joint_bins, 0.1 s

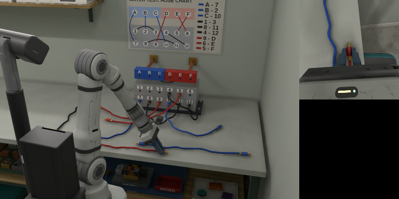R joints 15 5 142 -59 36 119, 366 -200 865, 5 -53 -84, -99 -10 0, 15. Torso joints 377. Base. Camera -847 -581 1739, 85 30 -44, 33 -94 -1

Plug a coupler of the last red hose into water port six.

128 128 128 128 128 128 1 128 128 128 128
